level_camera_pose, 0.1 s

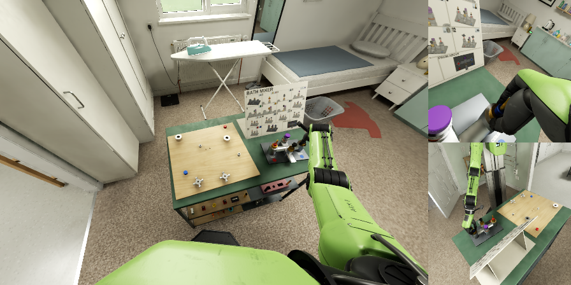R 512 649 499, -7 99 10, 82 0 57, 14, tips 15 25 124, 15 65 125, 6 44 69, -10 40 61. Base. Camera 734, 0 80 61, 100 0 0
R628662375493599510582500557014t500500500i500500500m500500500r500500500 B500500500

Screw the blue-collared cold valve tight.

R628662375493599510582500557017t500496500i501504500m500500505r500500505
